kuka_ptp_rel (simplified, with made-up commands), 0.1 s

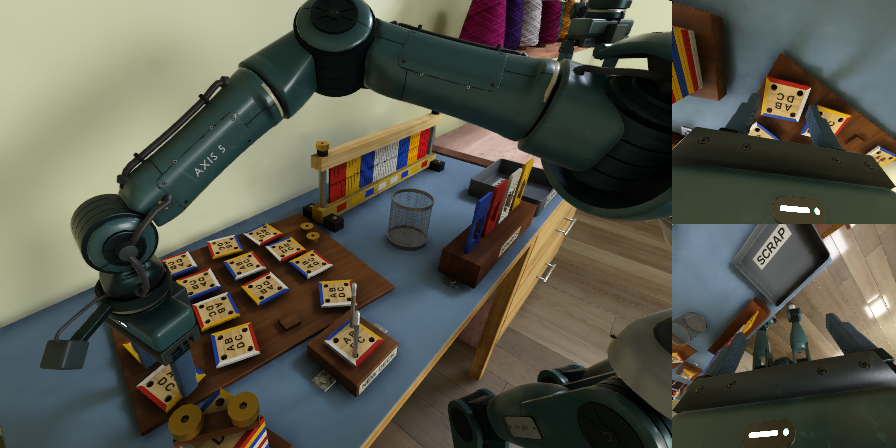R joints 113 35 -86 104 -67 102 -108, 400 -116 301, 0 0 -100, 0 -100 0, 110. L joints 113 50 110 75 -118 -59 17, 127 725 43, -1 0 -100, 75 67 0, 65. Torso joints 409. Base. Camera -196 607 439, 81 -25 -53, -29 -96 2

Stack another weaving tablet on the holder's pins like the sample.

L: PTP_REL {A1 0.17, A2 0.55, A3 0.87, A4 -0.35, A5 -0.78, A6 0.83, A7 0.39}
